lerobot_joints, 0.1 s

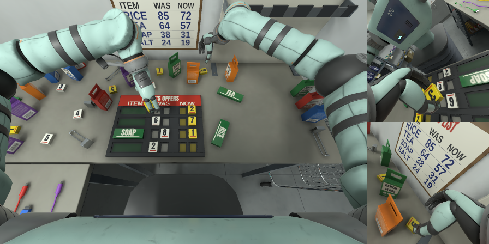R joints 81 42 -63 74 84 -65 55, 656 -87 105, -4 13 -99, 95 30 0, 48, tips 13 9 105, 18 70 105, 3 70 105. L joints 80 53 -65 103 155 -105 -50, 392 106 126, 0 1 -100, 85 53 0, 32, tips 12 -13 104, 17 -58 105, 3 -58 105. Torso joints 221. Base. Head 0 54. Camera 143 0 503, 45 0 -89, 0 -100 0
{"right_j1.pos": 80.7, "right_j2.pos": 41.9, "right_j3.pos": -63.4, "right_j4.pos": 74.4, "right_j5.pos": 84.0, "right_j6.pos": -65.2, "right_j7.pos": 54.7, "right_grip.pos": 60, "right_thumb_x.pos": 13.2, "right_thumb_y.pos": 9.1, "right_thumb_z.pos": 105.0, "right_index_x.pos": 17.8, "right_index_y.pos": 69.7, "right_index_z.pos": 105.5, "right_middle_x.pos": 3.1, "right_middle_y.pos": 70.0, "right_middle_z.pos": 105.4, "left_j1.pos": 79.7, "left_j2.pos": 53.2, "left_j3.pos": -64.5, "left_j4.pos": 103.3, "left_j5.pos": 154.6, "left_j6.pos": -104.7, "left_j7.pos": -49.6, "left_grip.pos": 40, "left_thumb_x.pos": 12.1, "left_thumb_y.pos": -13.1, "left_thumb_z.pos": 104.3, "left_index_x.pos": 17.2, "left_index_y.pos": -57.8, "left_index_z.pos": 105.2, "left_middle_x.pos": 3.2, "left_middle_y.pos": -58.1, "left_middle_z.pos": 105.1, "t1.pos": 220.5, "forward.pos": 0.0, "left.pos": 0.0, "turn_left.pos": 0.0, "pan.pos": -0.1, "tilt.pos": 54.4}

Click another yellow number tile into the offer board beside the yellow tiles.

{"right_j1.pos": 78.5, "right_j2.pos": 39.2, "right_j3.pos": -64.2, "right_j4.pos": 69.3, "right_j5.pos": 79.3, "right_j6.pos": -61.6, "right_j7.pos": 54.5, "right_grip.pos": 60, "right_thumb_x.pos": 13.0, "right_thumb_y.pos": 9.2, "right_thumb_z.pos": 105.0, "right_index_x.pos": 17.8, "right_index_y.pos": 69.9, "right_index_z.pos": 105.5, "right_middle_x.pos": 3.1, "right_middle_y.pos": 70.1, "right_middle_z.pos": 105.4, "left_j1.pos": 80.5, "left_j2.pos": 39.9, "left_j3.pos": -68.3, "left_j4.pos": 101.0, "left_j5.pos": 152.1, "left_j6.pos": -109.0, "left_j7.pos": -54.0, "left_grip.pos": 22, "left_thumb_x.pos": 14.3, "left_thumb_y.pos": -37.1, "left_thumb_z.pos": 98.4, "left_index_x.pos": 16.9, "left_index_y.pos": -42.0, "left_index_z.pos": 100.5, "left_middle_x.pos": 3.6, "left_middle_y.pos": -49.4, "left_middle_z.pos": 102.3, "t1.pos": 220.5, "forward.pos": 0.0, "left.pos": 0.0, "turn_left.pos": 0.0, "pan.pos": 0.0, "tilt.pos": 54.4}
